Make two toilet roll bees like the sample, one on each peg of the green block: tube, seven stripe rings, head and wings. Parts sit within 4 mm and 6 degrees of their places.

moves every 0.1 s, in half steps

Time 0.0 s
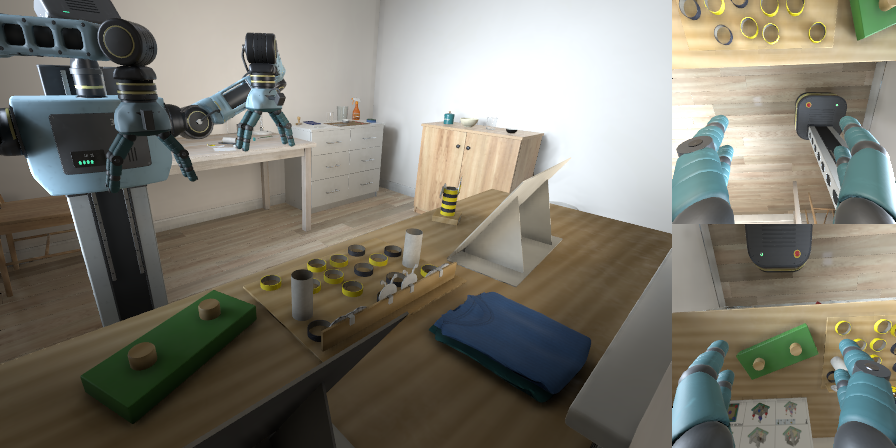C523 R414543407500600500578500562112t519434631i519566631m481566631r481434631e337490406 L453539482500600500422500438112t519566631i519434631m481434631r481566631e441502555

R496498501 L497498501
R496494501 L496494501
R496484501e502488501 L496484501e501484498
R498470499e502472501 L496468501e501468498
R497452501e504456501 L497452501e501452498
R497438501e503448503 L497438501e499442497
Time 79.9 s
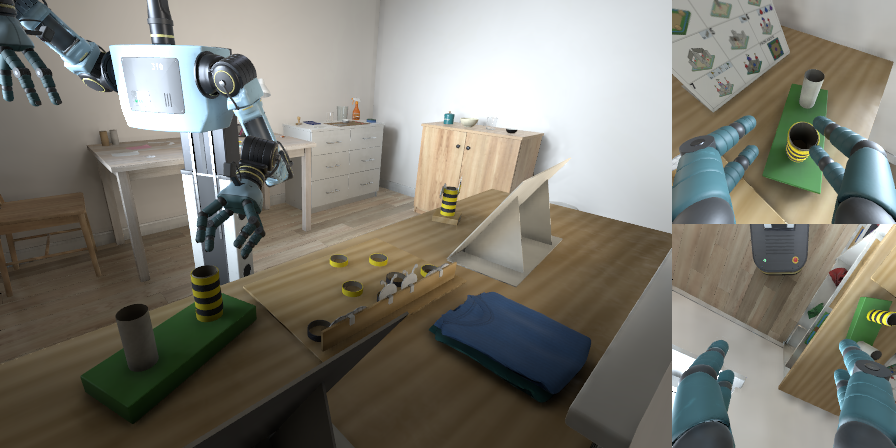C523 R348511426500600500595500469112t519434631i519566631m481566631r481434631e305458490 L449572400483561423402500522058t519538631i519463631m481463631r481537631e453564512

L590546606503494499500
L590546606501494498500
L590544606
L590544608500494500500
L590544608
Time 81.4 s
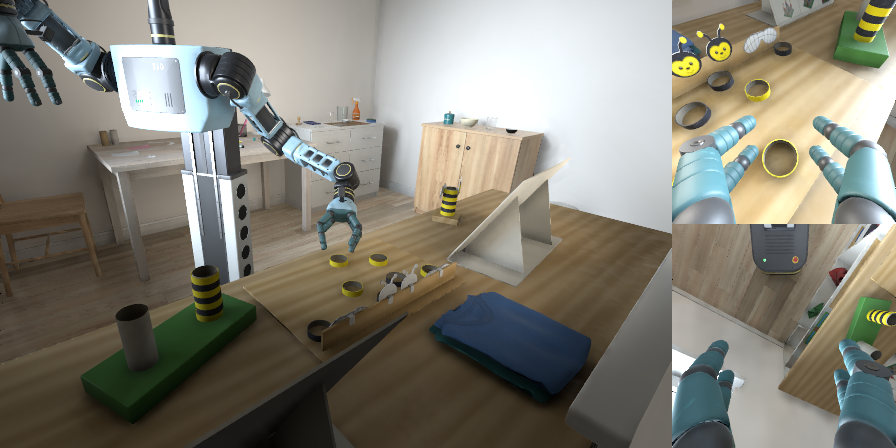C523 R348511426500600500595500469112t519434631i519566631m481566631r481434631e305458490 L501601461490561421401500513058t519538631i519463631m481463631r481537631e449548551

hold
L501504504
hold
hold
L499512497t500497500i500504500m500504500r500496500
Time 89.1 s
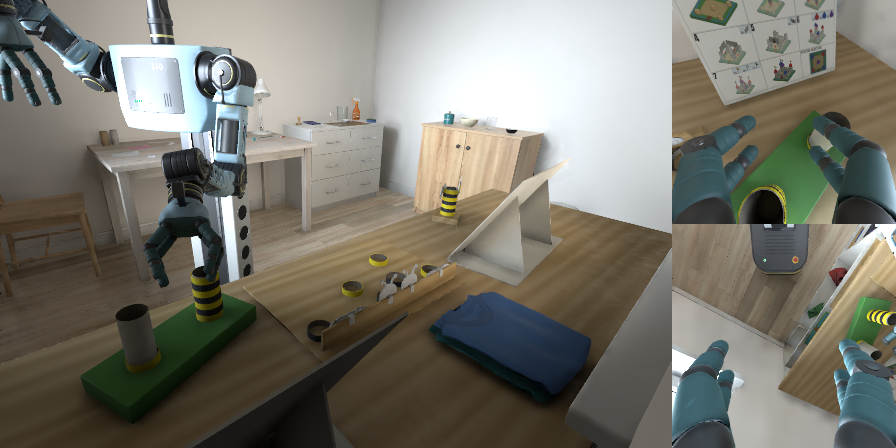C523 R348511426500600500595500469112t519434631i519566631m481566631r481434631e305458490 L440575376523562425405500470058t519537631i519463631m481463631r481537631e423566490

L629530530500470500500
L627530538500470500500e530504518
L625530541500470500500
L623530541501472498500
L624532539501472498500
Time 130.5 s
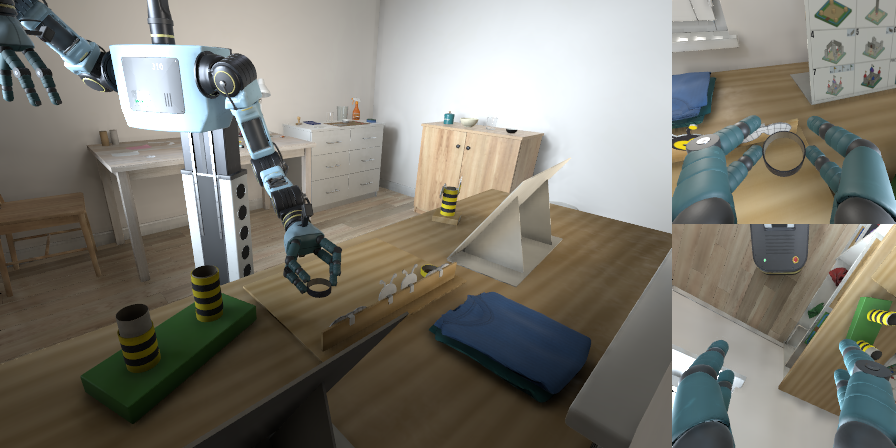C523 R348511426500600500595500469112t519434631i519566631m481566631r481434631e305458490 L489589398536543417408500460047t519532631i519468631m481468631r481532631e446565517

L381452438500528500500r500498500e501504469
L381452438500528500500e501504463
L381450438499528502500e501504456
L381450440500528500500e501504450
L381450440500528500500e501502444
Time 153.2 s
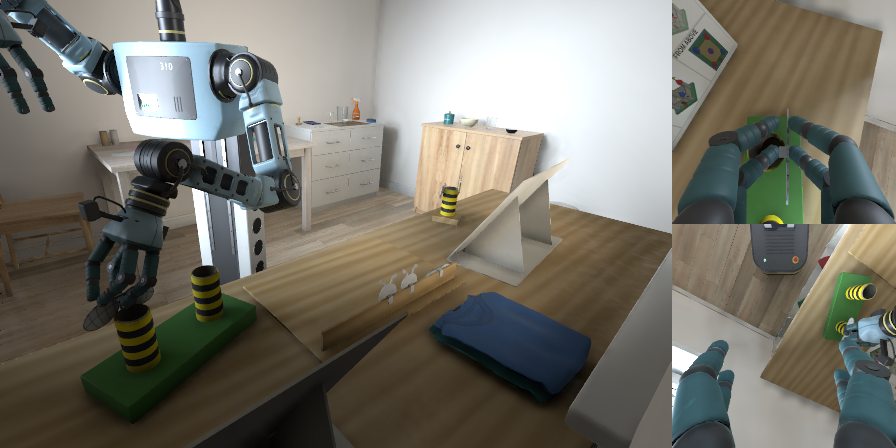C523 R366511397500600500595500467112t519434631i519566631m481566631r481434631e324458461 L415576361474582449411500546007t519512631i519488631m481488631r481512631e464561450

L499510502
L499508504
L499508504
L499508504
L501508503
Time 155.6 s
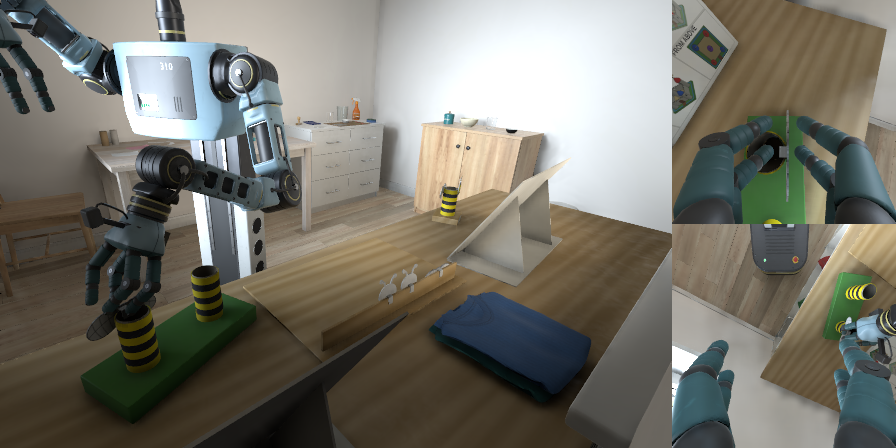C523 R366511397500600500595500467112t519434631i519566631m481566631r481434631e324458461 L416577360474582449411500546026t519522631i519479631m481479631r481521631e464562451

L566458535503506499500r500502500e552490516
L599480552503508497500
L616496559503510497500
L623506564503510497500
L625510564505510497500
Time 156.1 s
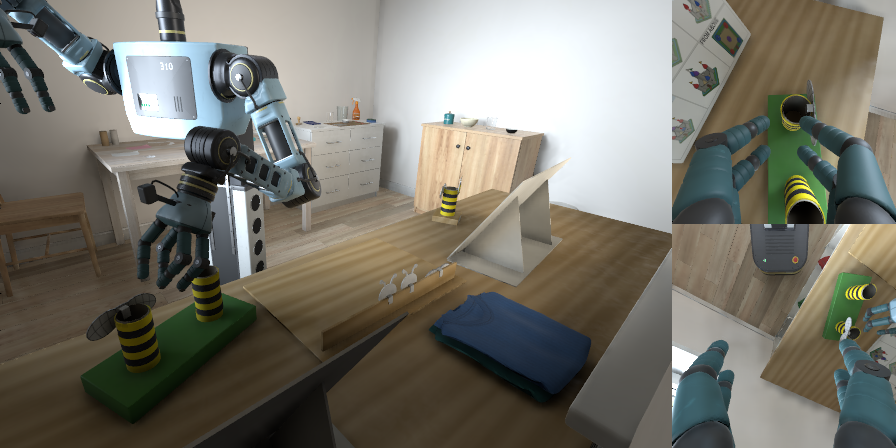C523 R366511397500600500595500467112t519434631i519566631m481566631r481434631e324458461 L435572370472583452414500551030t519523631i519477631m481477631r481523631e477560460

L625512564506510495500
L625512564506508495500
L625510564504508495500
L625510564503508497500
L625510564503510497500
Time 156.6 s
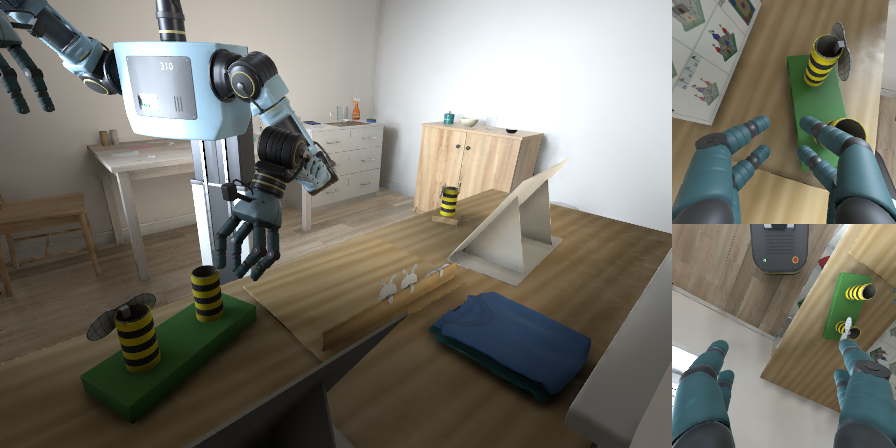C523 R366511397500600500595500467112t519434631i519566631m481566631r481434631e324458461 L461575383470585456417500556030t519523631i519477631m481477631r481523631e486557478

L625512564504510495500
L625512564504510495500
L625512564504510495500
L626510565506508495500
L626510565505508497500
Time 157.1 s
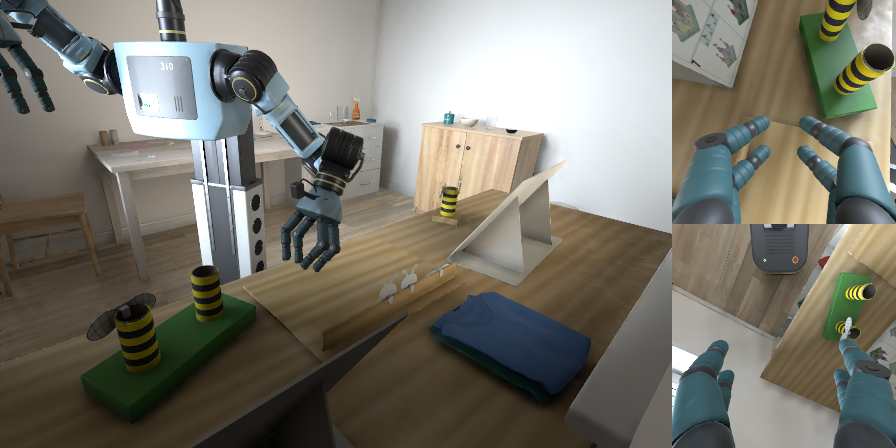C523 R366511397500600500595500467112t519434631i519566631m481566631r481434631e324458461 L484577395469586460421501562030t519523631i519477631m481477631r481523631e490552490

L626510565505508497500
L625510564503510497500
L624510566504510495500
L624510566504510495500
L624510566504508495500
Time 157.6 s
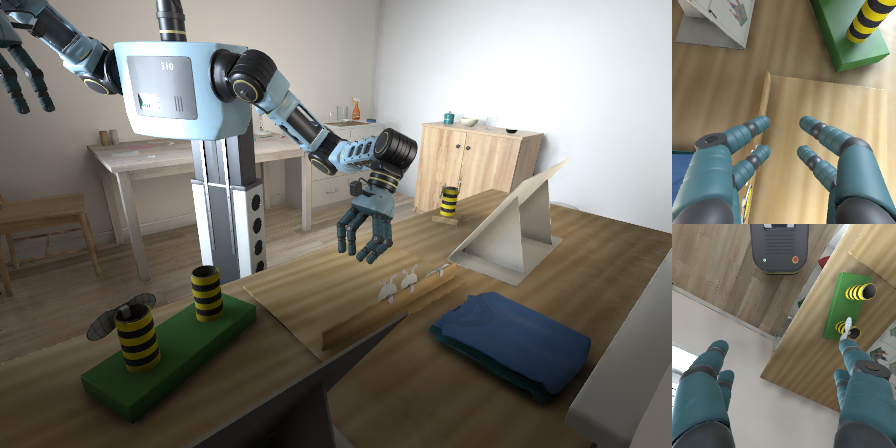C523 R366511397500600500595500467112t519434631i519566631m481566631r481434631e324458461 L513579410468588465426500568030t519523631i519477631m481477631r481523631e494547495

L625512564504508495500
L625510564504508495500
L626512565504510495500
L626510565504510495500
L624512566506508495500
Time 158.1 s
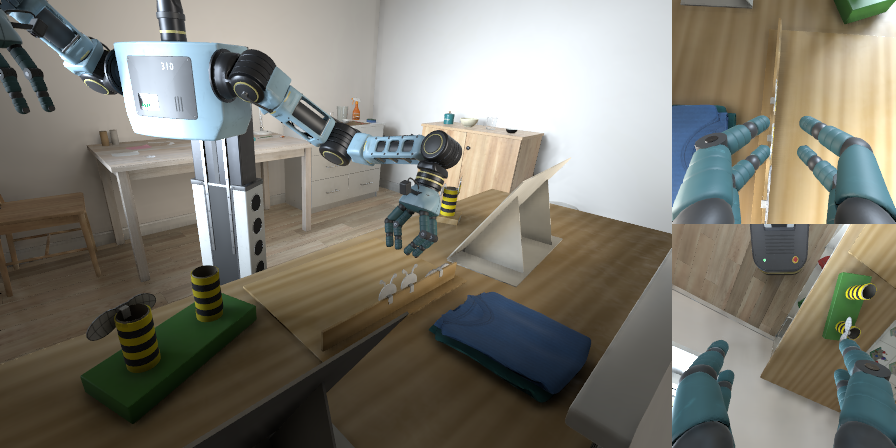C523 R366511397500600500595500467112t519434631i519566631m481566631r481434631e324458461 L539582423467589469431500573030t519523631i519477631m481477631r481523631e501540492

L621518563506508495500
L611528560504508495500
L580542544
L546548527
L519538514
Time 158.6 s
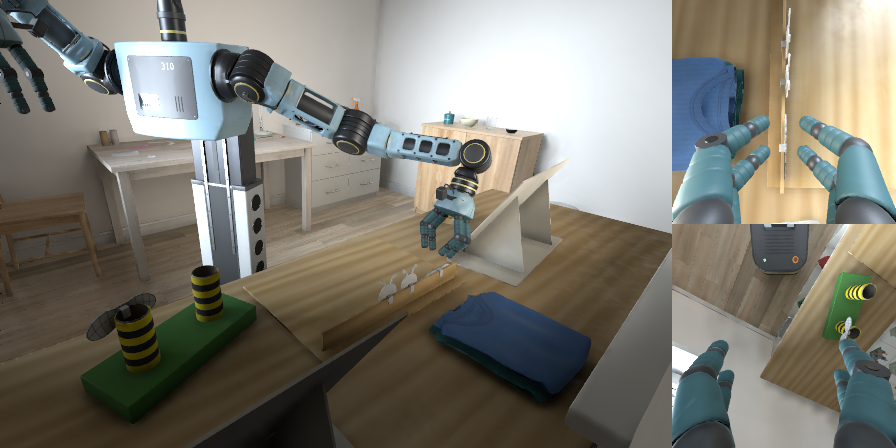C523 R366511397500600500595500467112t519434631i519566631m481566631r481434631e324458461 L559587432467590472435500576030t519523631i519477631m481477631r481523631e509531482

L504520508
hold
hold
hold
hold
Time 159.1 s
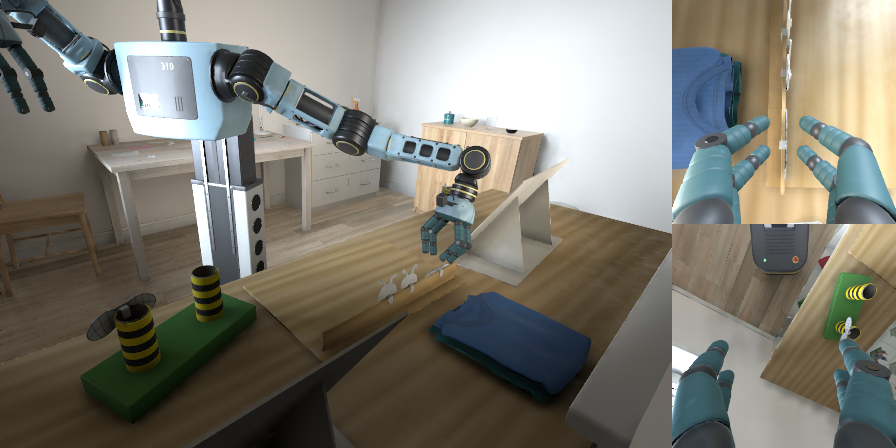C523 R366511397500600500595500467112t519434631i519566631m481566631r481434631e324458461 L560591433468591472435500576030t519523631i519477631m481477631r481523631e509531481

L499514502t500496500i500504500m500505500r500495500
L500528500
L498538499t500496500i500504500
L498540499t500499500m500503499r500497499
L497538501t500496499i500507498m500508498r500492498
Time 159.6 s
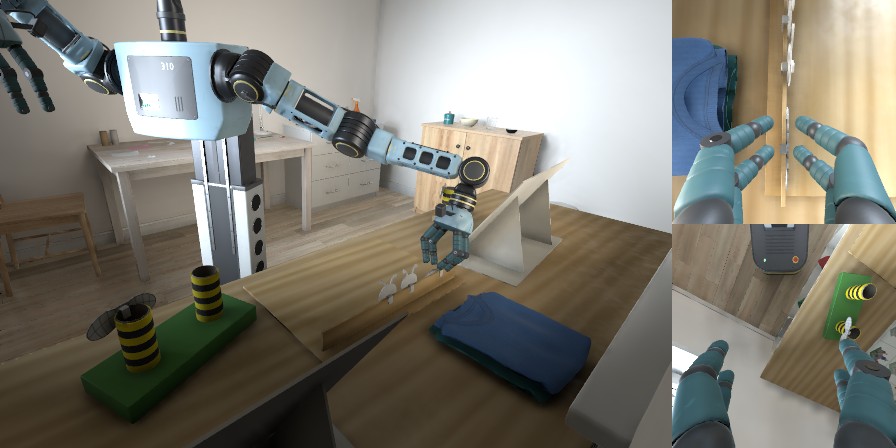C523 R366511397500600500595500467112t519434631i519566631m481566631r481434631e324458461 L560598433468590472435500576021t519519631i519482631m481482631r481518631e509532478

L499532502t500499500i500502499m500503499r500497499
L499520504t500496499i500506498m500507498r500494498
Lt500501501i500497501m500497501r500504501
Lt500501501
Lt500497501i500501502m500501502r500499502
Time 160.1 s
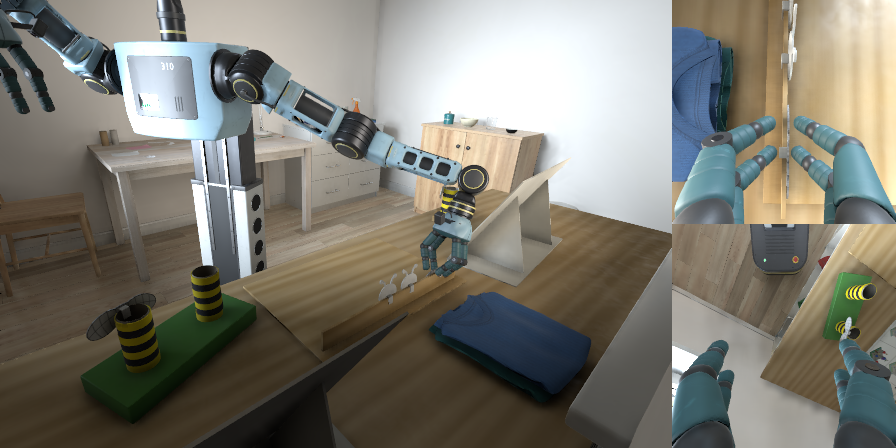C523 R366511397500600500595500467112t519434631i519566631m481566631r481434631e324458461 L560602433468591472435500576018t519518631i519483630m481484631r481517630e509532475

Lm500503501r500497501
Lt500495500
Lt500497499i500503499m500504499r500497499
Lt500494498i500509497m500509497r500491497
Lt500499500i500501500m500501500r500499500
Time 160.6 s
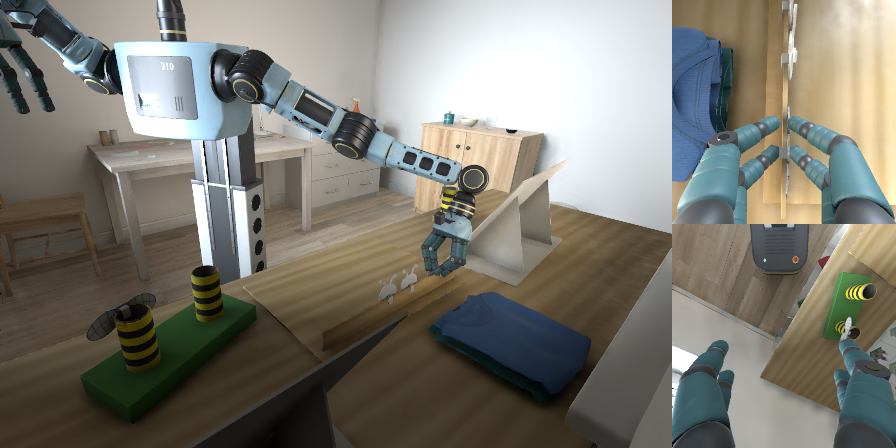C523 R366511397500600500595500467112t519434631i519566631m481566631r481434631e324458461 L560602433468591472435500576004t519510630i519490630m481489631r481512631e509532475

hold
Lt500502501r500499500
hold
hold
L497470501
L497440501r500498500
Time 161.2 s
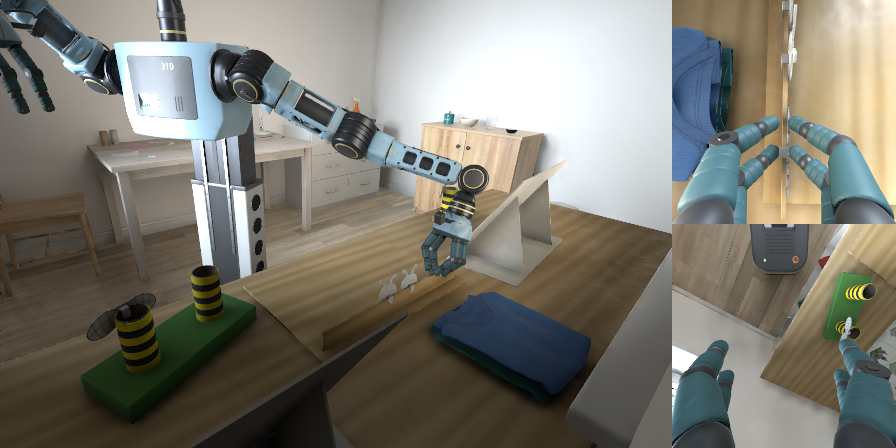C523 R366511397500600500595500467112t519434631i519566631m481566631r481434631e324458461 L560601433468591472435500576007t519512631i519488631m481488632r481513631e509532476

L497402501m500501499
L491384495
L472398468502498501500
L450432438502496501500r500498499e498504514
L432476410500494500500e490518497
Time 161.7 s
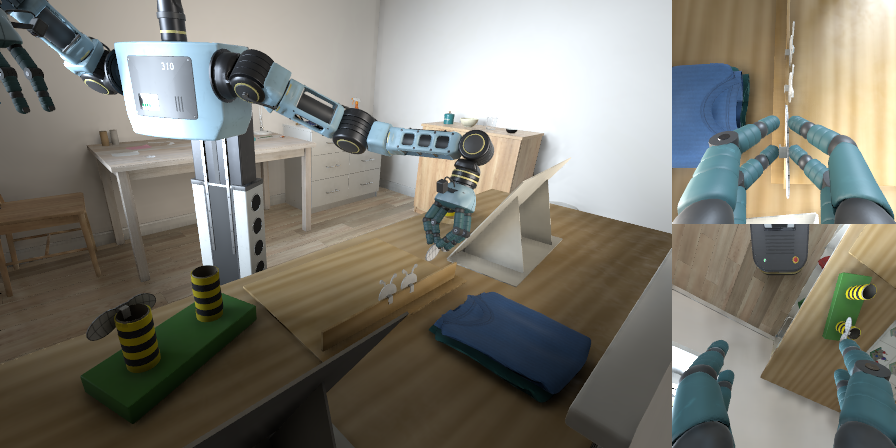C523 R366510397500600500595500467112t519434631i519566631m481566631r481434631e324458461 L557581429469591473434500575008t519512631i519488631m481487631r481512632e509531484

L423506396499492502500
L416522392497490501500
L415526391497490501500m500502499
L407522395497490501500
L404516399497490501500
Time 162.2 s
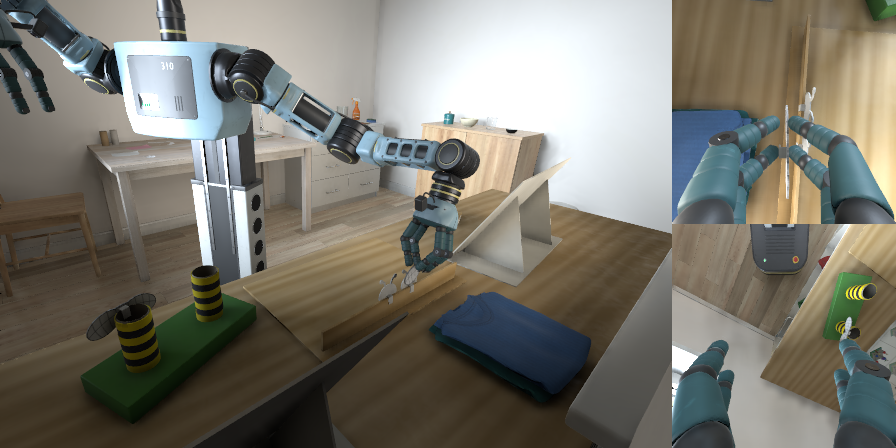C523 R366511397500600500595500467112t519434631i519566631m481566631r481434631e324458461 L541585406471591471430500571008t519512631i519488631m481487631r481512631e506537479

L396508404497490501500
L390500411497490501500r500498499
L382492421497488501500e487520481
L377486430497488501500
L371480443499488502500m500503499
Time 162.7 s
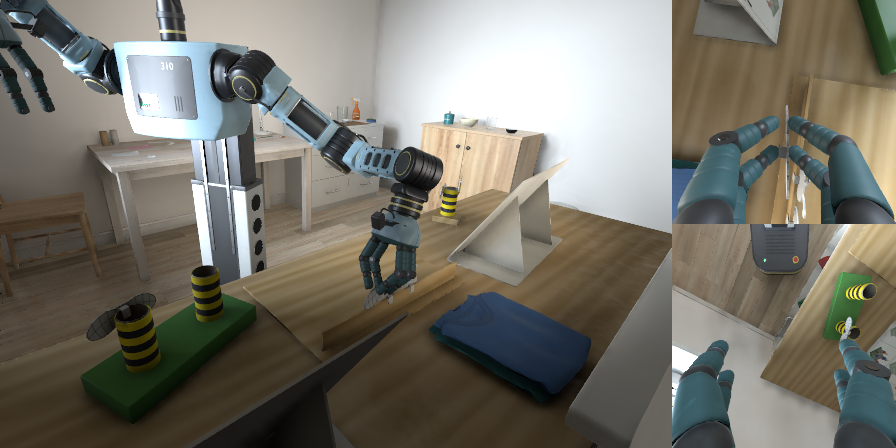C523 R366511397500600500595500467112t519434631i519566631m481566631r481434631e324458461 L518585387473591469424500565008t519512631i519488631m481487631r481512631e502542475

L365478456499488502500m500503500
L361474469499488502500
L359474483497490501500
L359470496497490501500
L360470506497490501500
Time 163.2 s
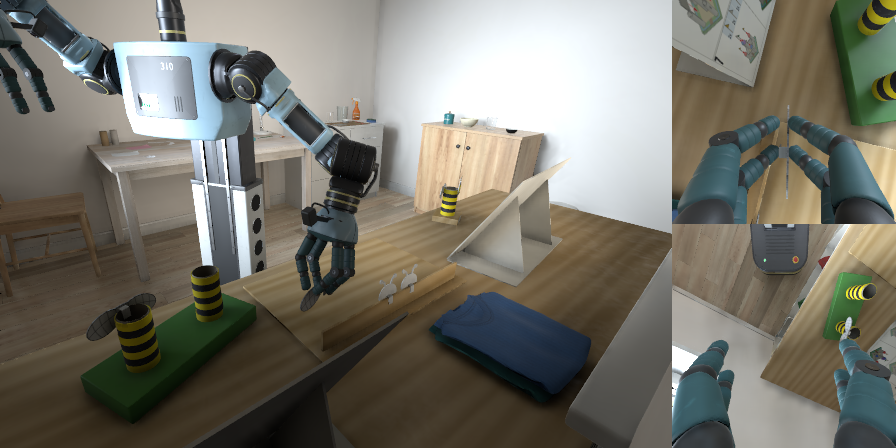C523 R366511397500600500595500467112t519434631i519566631m481566631r481434631e324458461 L489580380476591466419501559008t519512631i519488631m481488632r481512631e499546474

L359470516499490502500m500503499
L359470521499490502500e488512492
L359470527499490502500e490510486
L362470532499490502500r500497500
L362470539499490502500
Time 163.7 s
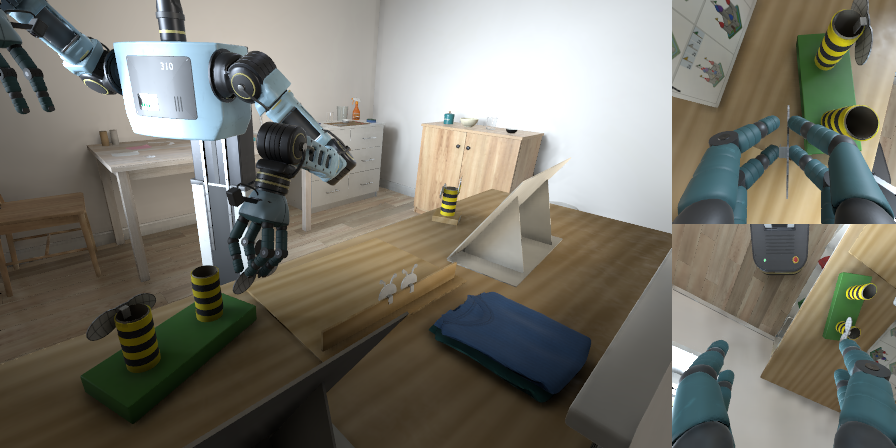C523 R366511397500600500595500467112t519434631i519566631m481566631r481434631e324458461 L460575384479591464415501552008t519512631i519488631m481488632r481512631e496548472

L363472541501492503500
L365478542501492503500m500503498r500497499
L374488540499492502500
L406512531499494502500
L443534520
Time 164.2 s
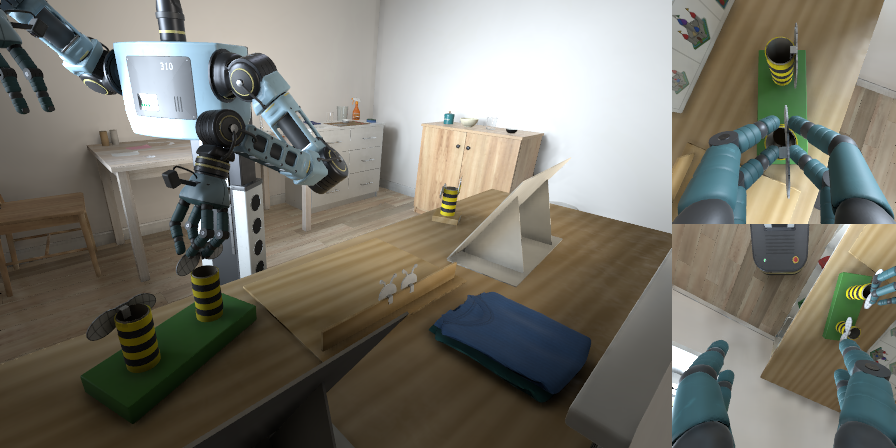C523 R366511397500600500595500467112t519434631i519566631m481566631r481434631e324458461 L436571391481591463412501547008t519512631i519488631m481488631r481512632e491552464

L476534509
Lr500497498
L499506504m500503499
hold
hold
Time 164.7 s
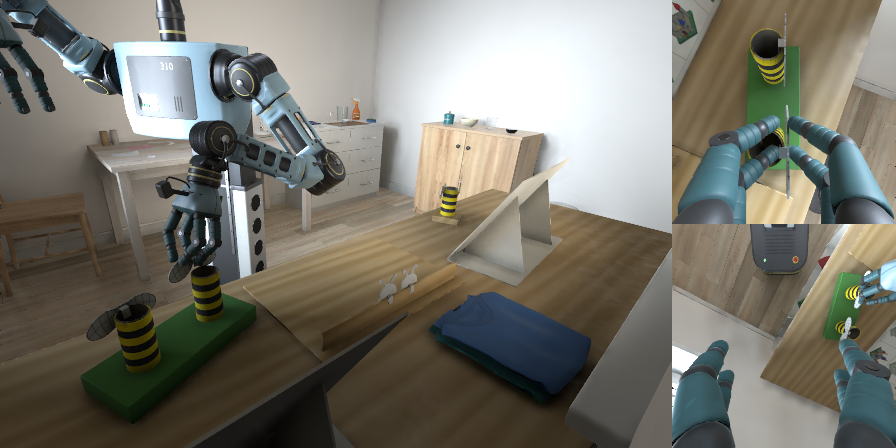C523 R366511397500600500595500467112t519434631i519566631m481566631r481434631e324458461 L431576392481591463411500546008t519512631i519488631m481488631r481512631e490553466

hold
L499504502
L500508500m500503500r500497499
L500512500
L500510500
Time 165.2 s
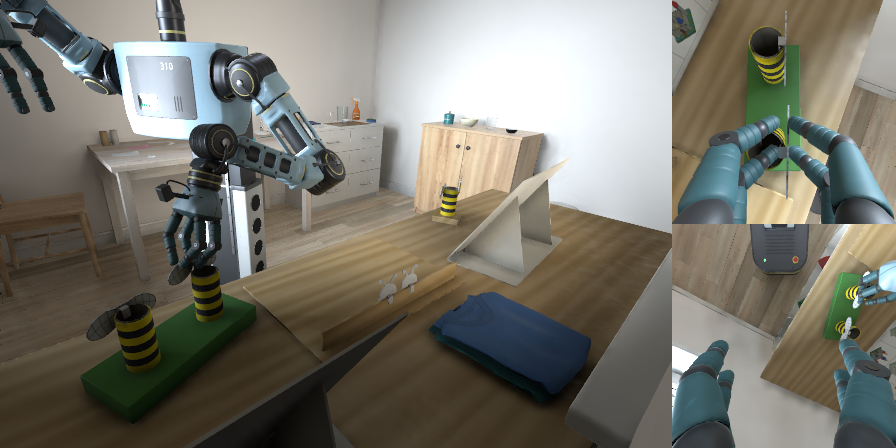C523 R366511397500600500595500467112t519434631i519566631m481566631r481434631e324458461 L431577392481591463411500546008t519512631i519488631m481488631r481512631e490553466

L499508502
L499508504
L499508504
L499510504
L499510502
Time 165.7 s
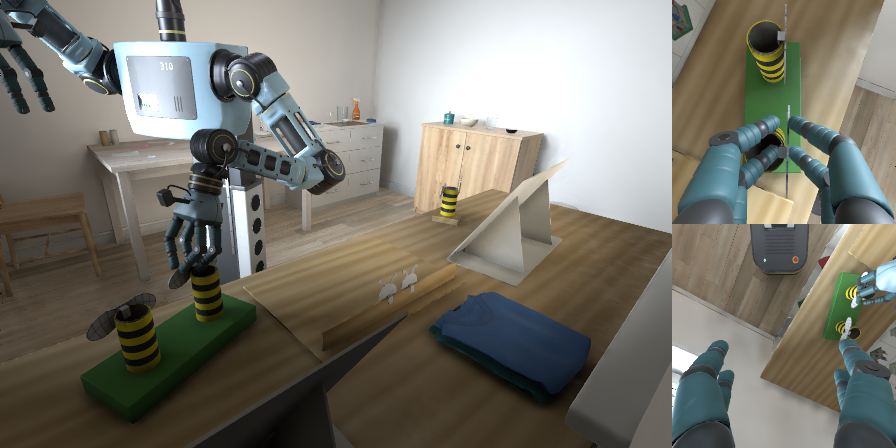C523 R366511397500600500595500467112t519434631i519566631m481566631r481434631e324458461 L431579392480591463411500546008t519512631i519488631m481488632r481512631e490554467

L502508501m500503498
L502506501r500497500
L502504501
hold
hold
